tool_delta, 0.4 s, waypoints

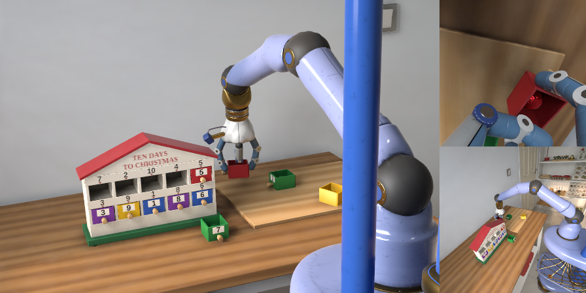R 22 610 1624, 0 99 14, -4 -14 99, 54, tips 0 29 102, 34 17 148, -33 17 148. Base. Camera 683, -2 32 95, 100 5 0

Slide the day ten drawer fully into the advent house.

R467437466503504458485i491498499m510498498 B500500500
